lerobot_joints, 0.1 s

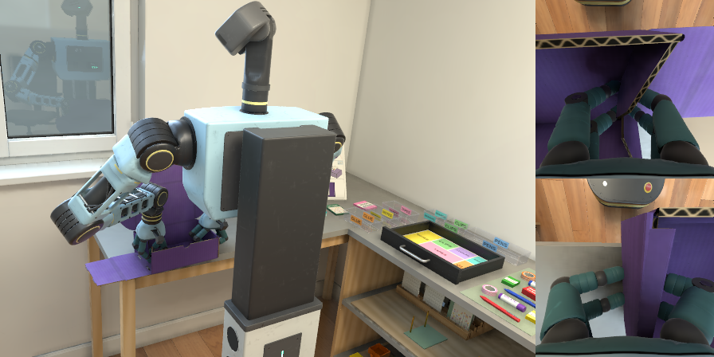R joints 39 28 -72 91 51 -78 -35, 402 -69 787, -4 12 -99, -4 99 12, 10, tips 19 -7 108, 19 19 107, -19 20 107, -19 -6 107. L joints 26 37 -61 106 33 -83 -32, 401 137 802, 14 1 -99, 0 100 1, 0, tips 18 2 130, 19 -13 130, -19 -6 129, -19 9 130. Torso joints 772. Base. Camera -885 557 1542, 79 -52 -32, -52 -85 9
{"right_j1.pos": 38.7, "right_j2.pos": 27.8, "right_j3.pos": -71.5, "right_j4.pos": 91.2, "right_j5.pos": 50.9, "right_j6.pos": -77.7, "right_j7.pos": -34.6, "right_grip.pos": 9, "right_thumb_x.pos": 18.6, "right_thumb_y.pos": -6.8, "right_thumb_z.pos": 108.3, "right_index_x.pos": 18.6, "right_index_y.pos": 19.4, "right_index_z.pos": 107.2, "right_middle_x.pos": -18.6, "right_middle_y.pos": 19.5, "right_middle_z.pos": 107.3, "right_ring_x.pos": -18.6, "right_ring_y.pos": -6.4, "right_ring_z.pos": 107.3, "left_j1.pos": 26.2, "left_j2.pos": 36.5, "left_j3.pos": -60.7, "left_j4.pos": 105.9, "left_j5.pos": 33.1, "left_j6.pos": -83.3, "left_j7.pos": -32.4, "left_grip.pos": 0, "left_thumb_x.pos": 17.7, "left_thumb_y.pos": 1.8, "left_thumb_z.pos": 129.9, "left_index_x.pos": 18.6, "left_index_y.pos": -12.5, "left_index_z.pos": 130.1, "left_middle_x.pos": -18.6, "left_middle_y.pos": -6.0, "left_middle_z.pos": 128.7, "left_ring_x.pos": -18.6, "left_ring_y.pos": 9.3, "left_ring_z.pos": 129.6, "t1.pos": 771.6, "forward.pos": 0.0, "left.pos": 0.0, "turn_left.pos": 0.0}

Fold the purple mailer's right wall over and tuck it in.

{"right_j1.pos": 39.0, "right_j2.pos": 27.1, "right_j3.pos": -71.9, "right_j4.pos": 90.7, "right_j5.pos": 50.7, "right_j6.pos": -78.3, "right_j7.pos": -34.3, "right_grip.pos": 0, "right_thumb_x.pos": 18.6, "right_thumb_y.pos": -3.1, "right_thumb_z.pos": 106.4, "right_index_x.pos": 18.6, "right_index_y.pos": 16.4, "right_index_z.pos": 105.7, "right_middle_x.pos": -18.6, "right_middle_y.pos": 16.0, "right_middle_z.pos": 105.7, "right_ring_x.pos": -18.6, "right_ring_y.pos": -1.3, "right_ring_z.pos": 104.7, "left_j1.pos": 26.2, "left_j2.pos": 36.2, "left_j3.pos": -60.8, "left_j4.pos": 105.6, "left_j5.pos": 33.1, "left_j6.pos": -83.1, "left_j7.pos": -32.4, "left_grip.pos": 0, "left_thumb_x.pos": 18.2, "left_thumb_y.pos": -8.9, "left_thumb_z.pos": 123.9, "left_index_x.pos": 18.6, "left_index_y.pos": -1.2, "left_index_z.pos": 126.1, "left_middle_x.pos": -18.6, "left_middle_y.pos": 4.1, "left_middle_z.pos": 123.6, "left_ring_x.pos": -18.6, "left_ring_y.pos": -2.7, "left_ring_z.pos": 124.5, "t1.pos": 771.5, "forward.pos": 0.0, "left.pos": 0.0, "turn_left.pos": 0.0}
